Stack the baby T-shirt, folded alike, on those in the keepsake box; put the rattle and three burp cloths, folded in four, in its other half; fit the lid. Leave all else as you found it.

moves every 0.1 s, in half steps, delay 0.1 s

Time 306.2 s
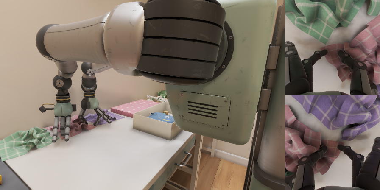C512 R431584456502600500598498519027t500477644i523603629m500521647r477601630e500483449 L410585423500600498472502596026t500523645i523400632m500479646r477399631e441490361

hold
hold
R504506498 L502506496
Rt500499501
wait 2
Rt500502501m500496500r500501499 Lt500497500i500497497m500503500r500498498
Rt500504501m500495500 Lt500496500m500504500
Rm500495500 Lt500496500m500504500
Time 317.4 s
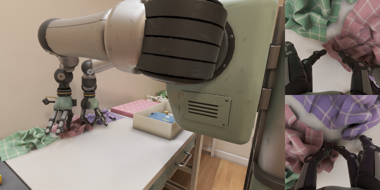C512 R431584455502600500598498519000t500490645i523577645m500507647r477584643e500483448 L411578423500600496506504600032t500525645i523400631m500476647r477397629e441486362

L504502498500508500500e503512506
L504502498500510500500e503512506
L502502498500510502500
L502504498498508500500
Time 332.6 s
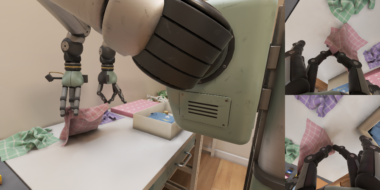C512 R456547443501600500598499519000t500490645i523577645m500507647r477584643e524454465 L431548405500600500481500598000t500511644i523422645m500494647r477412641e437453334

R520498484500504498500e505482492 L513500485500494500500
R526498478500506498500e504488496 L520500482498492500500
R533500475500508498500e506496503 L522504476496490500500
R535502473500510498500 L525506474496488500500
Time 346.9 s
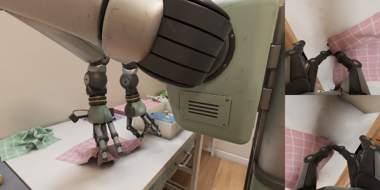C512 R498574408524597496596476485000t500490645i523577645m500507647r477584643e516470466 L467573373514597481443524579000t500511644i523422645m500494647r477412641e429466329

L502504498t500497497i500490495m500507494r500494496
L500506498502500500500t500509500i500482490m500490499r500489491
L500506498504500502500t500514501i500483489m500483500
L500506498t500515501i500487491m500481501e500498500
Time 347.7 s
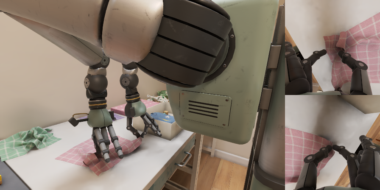C512 R498574408524597496596476485000t500490645i523577645m500507647r477584643e516470466 L466576373513598483443521579031t500525645i523398630m500476646r477403634e429467329

Lr500496497
Lr500496496
Lr500496497
Lr500496496
Lr500496497
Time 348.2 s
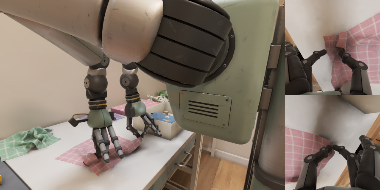C512 R498574408524597496596476485000t500490645i523577645m500507647r477584643e516470466 L466576373513598483443521579031t500525645i523399630m500476646r477401632e429467329

Li500498498
hold
hold
L500490498502500500500
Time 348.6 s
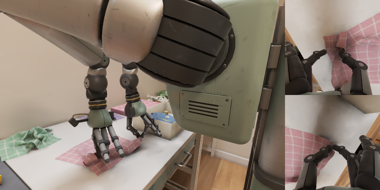C512 R498574408524597496596476485000t500490645i523577645m500507647r477584643e516470466 L466576373513598483443521579031t500525645i523399631m500476646r477398630e429467329

L500478500502502502500
L500466502502506502500
L500458504504508502500
L497462508504508502500
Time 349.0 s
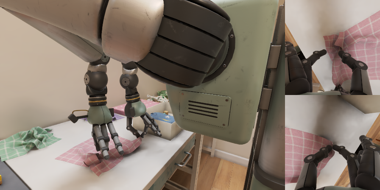C512 R498574408524597496596476485000t500490645i523577645m500507647r477584643e516470466 L466571373511598484445519581031t500525645i523399631m500476646r477399630e430463326

L495474512504508502500
L494486522504510502500
L493494529504512502500
L492498537504512502500
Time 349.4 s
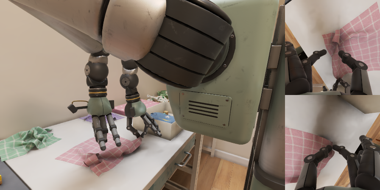C512 R498574408524597496596476485000t500490645i523577645m500507647r477584643e516470466 L464566377508599486451516585031t500525645i523399631m500476646r477399630e431460328

L494498544504512502500
L491498551506512503500
L490498557506512503500e514498540
L490498559504510502500e518496544
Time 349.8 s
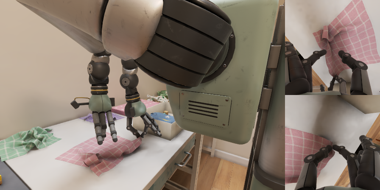C512 R498574408524597496596476485000t500490645i523577645m500507647r477584643e516470466 L462566386506599489458513590031t500525645i523399631m500476646r477399630e433460334

L493498554504510502500e518494540
L497498532e525472529
Le536448520
Le542440518
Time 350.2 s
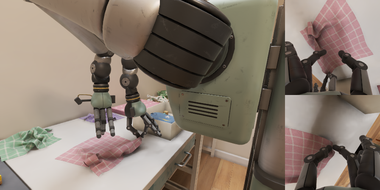C512 R498575408524597496596476485000t500490645i523577645m500507647r477584643e516470466 L460566397504599490464510593031t500525645i523399631m500476646r477399630e438457342

Le546442521
Le550446521
L500500498e554452523
Le558456528
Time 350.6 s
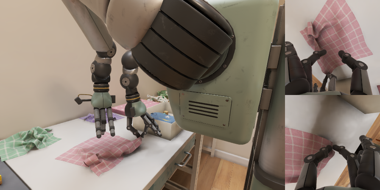C512 R498574408524597496596476485000t500490645i523577645m500507647r477584643e516470466 L460566397504599491464510593031t500525645i523399631m500476646r477399630e448444346

Le559460530
L500498500e559468532
L496498522502504500500e545488532
L495498536502506502500
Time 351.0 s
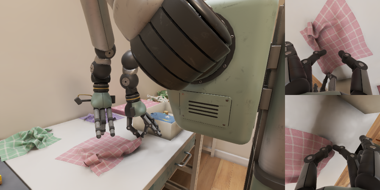C512 R498574408524597496596476485000t500490645i523577645m500507647r477584643e516470466 L460566397504599491464510593031t500525645i523399631m500476646r477399630e462434352

L498498522502504500500
hold
L500498496
hold
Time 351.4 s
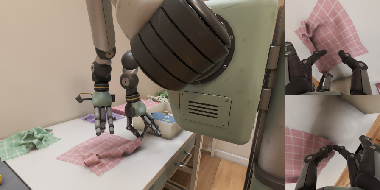C512 R498574408524597496596476485000t500490645i523577645m500507647r477584643e516470466 L459566402504600492466509594031t500525645i523399631m500476646r477399630e465435355

hold
hold
hold
hold
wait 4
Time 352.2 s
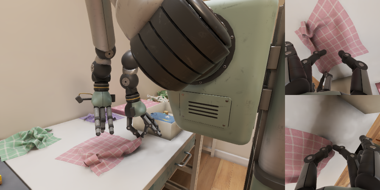C512 R498574408524597496596476485000t500490645i523577645m500507647r477584643e516470466 L459566402503600492466509594031t500525645i523399631m500476646r477399630e464435355

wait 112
R500498498500498502500 L500500502500502500500
R502498498500496504500 L497500508e484512500
R502500500501494508500 L495500514502504496500e476516498
R502500500501490512500 L490500519505504494500e476518498
R504500498501486514500 L490502523505506494500e472524499
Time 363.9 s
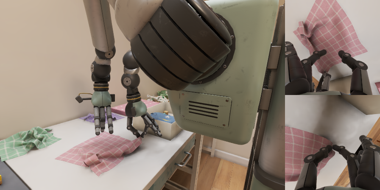C512 R498574408520598497597479488000t500490645i523577645m500507647r477584643e517469466 L459566404505600493468508595031t500525645i523399631m500476646r477399630e462436355

R504500498500484516500 L491502529505506494500e468532501
R502500498498484516500 L491504533505506494500e470536503
R502500498499484514500 L493506533505506494500e471538505
R504500498501486514500 L495508536505506494500e475538510
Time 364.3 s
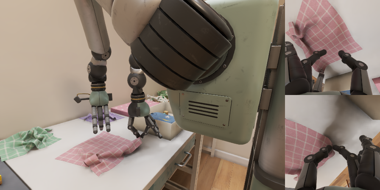C512 R498575408509600498600491499000t500490645i523577645m500507647r477584643e519468468 L456567410509600495473507596031t500525645i523399631m500476646r477399630e456442355

R504500498501486512500 L494508538504506496500e482538516
R502500498501488508500 L496510540502506498500e488542523
R502500498504490504500 L498514540500504500500e493544529
R502500498504492502500 L500518542500504502500e497548534
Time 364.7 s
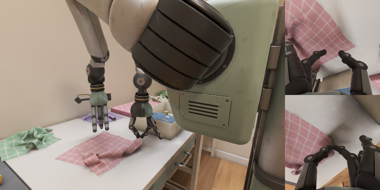C512 R498575408501600499600500509000t500490645i523577645m500507647r477584643e520468469 L455569419512599497478505597031t500525645i523399631m500476646r477399630e452450358

R500500498502492502500 L500520544e501548534
R502500500502492502500 L500520540502502500500e503546532
R502500500502492502500 L503516536502502500500e503542528
R502500498502494502500 L504512524500502500500e504534522
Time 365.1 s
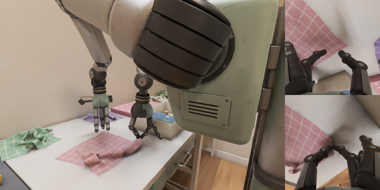C512 R498575409499600501599501516000t500490645i523577645m500507647r477584643e519467467 L454574429511599497480506598031t500525645i523399631m500476646r477399630e452460365

L503508514500502500500e502526516
L501504506
hold
hold
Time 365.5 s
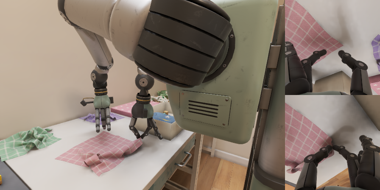C512 R498576409498600502598502518000t500490645i523577645m500507647r477584643e519467467 L455576433511599496481506598031t500525645i523399631m500476646r477399630e452465368

R500498498
hold
hold
L500498498
R500498498 L498498498
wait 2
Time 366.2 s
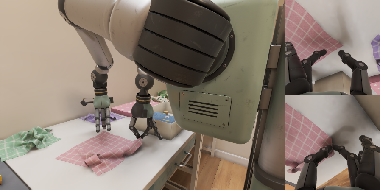C512 R498576409498600502598502518000t500490645i523577645m500507647r477584643e519467467 L454576433511599497481506598031t500525645i523399631m500476646r477399630e452465368

hold
R500500498
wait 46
L502502498
L502508496500498502500e494518501
L500514496500496502500e490528501
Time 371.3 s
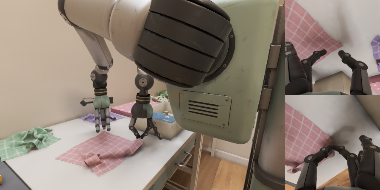C512 R498576409498600502598502518000t500490645i523577645m500507647r477584643e519467467 L454576433511599497481506598031t500525645i523399631m500476646r477399630e452465368

L498518498502494502500
L500522498502492502500
L500520496500494500500
L500516498500496500500
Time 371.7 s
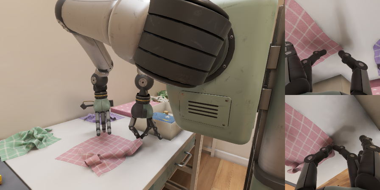C512 R498576409498600502598502518000t500490645i523577645m500507647r477584643e519467467 L454581433510599497476505597031t500525645i523399631m500476646r477399630e450471368

L502510498500496502500
L502504498
hold
L500498498
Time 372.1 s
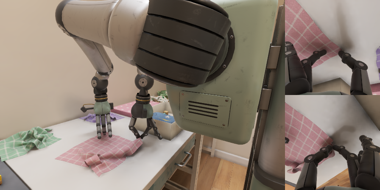C512 R498576409498600502598502518000t500490645i523577645m500507647r477584643e519467467 L454583433509600497474505596031t500525645i523399631m500476646r477399630e450472368

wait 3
L502502498
L502504498
L502504498
L500504498
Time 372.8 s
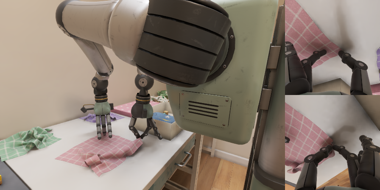C512 R498576409498600502598502518000t500490645i523577645m500507647r477584643e519467467 L454584433509600497474505596031t500525645i523399631m500476646r477399630e450472369

L502506496
L502506496
R500498498
hold
hold
Lt500502501
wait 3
Lt500498500i500498498m500503500
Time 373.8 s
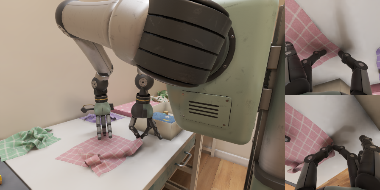C512 R498576408498600502598502518000t500490645i523577645m500507647r477584643e519467467 L454584433509600498474504596031t500524644i523399631m500476646r477399630e450472368

Lt500496500m500504500
Lm500504500
Li500498498m500504500
Lt500496500m500504500
Lm500504500
Lt500497501m500504500
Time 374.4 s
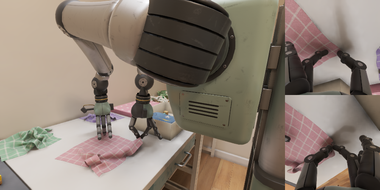C512 R498576408498600502598502518000t500490645i523577645m500507647r477584643e519467467 L454584433509600498474504597020t500520644i523400632m500482646r477399630e450473368

Lt500497501m500504500
Lt500497501m500504500
L501506494t500496500m500504500
Lt500496500m500504500
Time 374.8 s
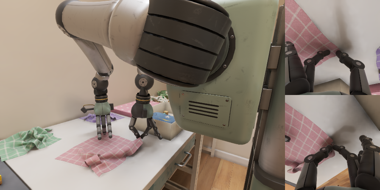C512 R498576408498600502598502518000t500490645i523577645m500507647r477584643e519467467 L454584433509600498474504597013t500517645i523400632m500487646r477399630e450473368

Lt500496500m500504500
Lt500496500m500505500
Lt500496500m500505500
Lm500505500
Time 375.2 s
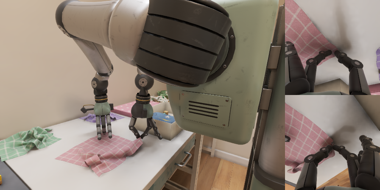C512 R498576409498600502598502518000t500490645i523577645m500507647r477584643e519467467 L454584433509600498474504597004t500513644i523400632m500492647r477399630e450473368

Lt500497501m500505500
Lt500497501m500505500
Lt500497501m500505500
Lt500496500
Lt500495500
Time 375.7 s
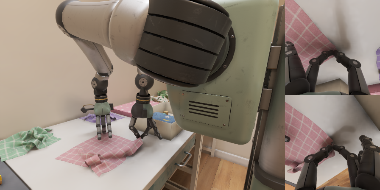C512 R498575408498600502598502518000t500490645i523577645m500507647r477584643e519467467 L454584433509600498474504596000t500510645i523400632m500497648r477399630e450473368

hold
Lt500494500
L503506494t500493499
Lt500495498m500508497r500499499
L503506494t500490495i500500499m500517492r500501501
Lt500485492i500503502m500525486r500504503
Lt500483491i500505504m500527484r500507506
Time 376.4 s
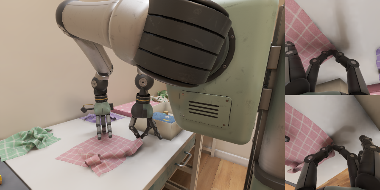C512 R498576408498600502598502518000t500490645i523577645m500507647r477584643e519467467 L454584433509600498474505596000t500508646i523402633m500495648r477400631e450472368

Li500505504r500507505
Li500503502r500506505
Li500503502r500507505
Lr500507504
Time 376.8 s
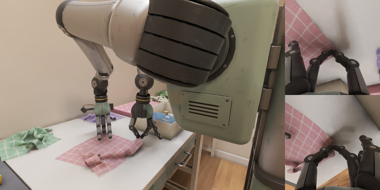C512 R498575408498600502598502518000t500491645i523577645m500507647r477584643e519467467 L454584433509600497474505596000t500507645i523409639m500496648r477407637e450472369

Li500503502r500504503
L502506496i500503502r500503502
Lr500503502
Lr500501500
hold
L502504496r500501500
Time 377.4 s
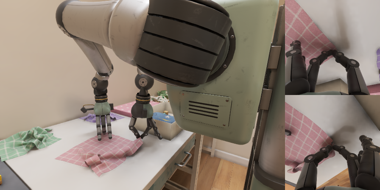C512 R498575408498600502598502518000t500491645i523577645m500507647r477584643e519467467 L454584433509600497474505596000t500507645i523413641m500496648r477415642e450472369

Lr500504502
Lr500505502
L502506496r500504502
Lr500504502
Lr500503501
L502504496r500503501
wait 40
L502502496
L502498496
L501490494502500498500
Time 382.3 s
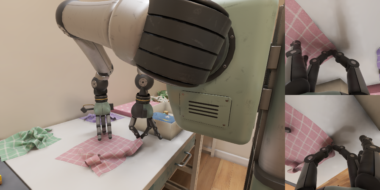C512 R498576408498600502598502518000t500491645i523577645m500507647r477584643e519467467 L454584433509600497474505596000t500507645i523413641m500496648r477423645e450472369

L501482494
L501476492504502502500
L503474488
L503478486502500502500
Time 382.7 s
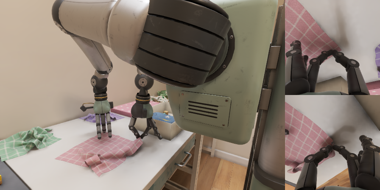C512 R498576408498600502598502518000t500491645i523577645m500507647r477584643e519467467 L454581432509600499475503597000t500507645i523413641m500496648r477423645e449470366

L501482488502500502500t500499500i500498499m500500499r500496498
L501488490502500502500i500493495r500487493
L501492492i500490492m500501498r500483490
L503494494t500496499i500490492m500506497r500484490
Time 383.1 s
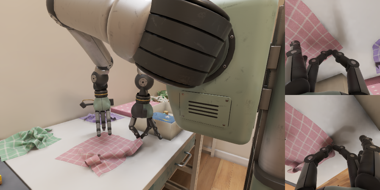C512 R498576408498600502598502518000t500491645i523577645m500507647r477584643e519467467 L454577429507600501475501597000t500507646i523409639m500493648r477415641e447466363

Lt500495498i500492494m500508496r500492495
Lt500497499m500505498
Li500495496r500498499
Lr500498498
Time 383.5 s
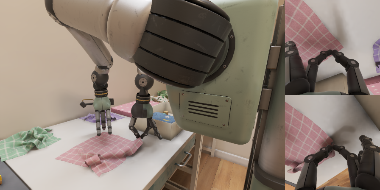C512 R498576408498600502598502518000t500491645i523577645m500507647r477584643e519467467 L455577429508600501475501597000t500507646i523402633m500493648r477403634e447466363

Li500498498r500498498
Lt500498499r500498498
Lm500504498
hold
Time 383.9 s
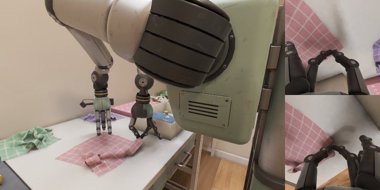C512 R498576408498600502598502518000t500491645i523577645m500507647r477584643e519467467 L455577429508600500475501597000t500507646i523401633m500493648r477404635e447466363

Li500497497m500505498
Li500497497
hold
Li500497497
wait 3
L500500498t500499499i500496497m500504498r500496496
Lt500506499i500493494m500497499
L500502498502502502500t500516499m500487499
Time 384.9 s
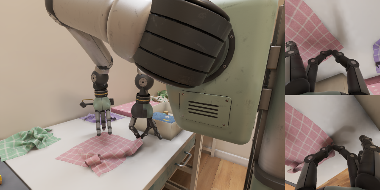C512 R498576408498600502598502518000t500491645i523577645m500507647r477584643e519467467 L455577429508600500475501597000t500507645i523403634m500493648r477402634e447466363

L500504500502504502500t500520499i500496496m500482499
L500504500500506502500t500516500i500497497
L500506500500506502500t500509500i500497497
L500506498502504502500r500496497
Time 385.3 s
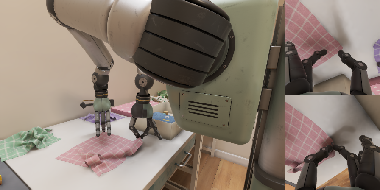C512 R498576408498600502598502518000t500491645i523577645m500507647r477584643e519467467 L454578429506600500478501598031t500525645i523400632m500476647r477403634e447466363

L500508498502504502500
L500508498
L502508498500502500500r500496496
L502510498
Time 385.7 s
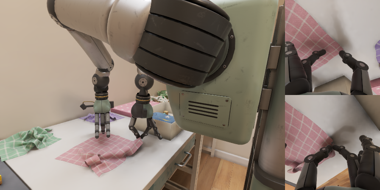C512 R498576408498600502598502518000t500491645i523577645m500507647r477584643e519467467 L454580430505600501480500598035t500527645i523400631m500474646r477400632e447467364

L500510498m500501500r500496497
L500508498t500499500r500498498
L500508498r500497497
L500506498
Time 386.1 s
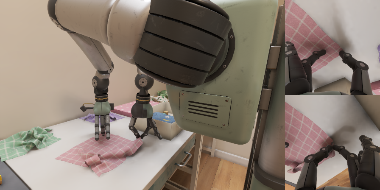C512 R498576408498600502598502518000t500491645i523577645m500507647r477584643e519467467 L454583429505600501481500598034t500527645i523400631m500475646r477399630e447469364

L500504498
hold
hold
L502498498
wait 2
L500500498
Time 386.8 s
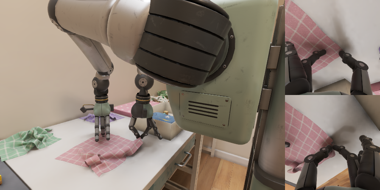C512 R498576408498600502598502518000t500491645i523577645m500507647r477584643e519467467 L454584429505600501481500598034t500526645i523400631m500475646r477397629e447470365

L500502498
L502504498
L502506498
L502506498
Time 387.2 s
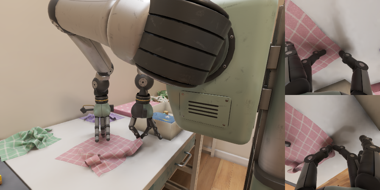C512 R498576408498600502598502518000t500491645i523577645m500507647r477584643e519467467 L454584430505600501481500598034t500526645i523400631m500475646r477397629e447470365

L502506498
Lt500501500
Lm500499500
Lm500499501
Lt500501501
Lt500502501
hold
hold
Lt500502501
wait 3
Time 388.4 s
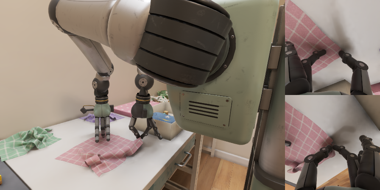C512 R498575408498600502598502518000t500491645i523577645m500507647r477584643e519467467 L454585430505600501481500598034t500527645i523400631m500475647r477397629e447470365

Lt500503501
Lm500499501
hold
hold
hold
Lt500503501m500498501
hold
hold
Lt500504501
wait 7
Lm500497501
hold
hold
hold
hold
hold
hold
Lt500503501
hold
hold
hold
hold
hold
hold
Lt500502501
hold
Lt500501501i500498498m500499501
Lt500496500m500504500
Lt500495500m500505500
L500506496t500494500m500505500
Lt500494500m500505500
Lt500495500m500505500
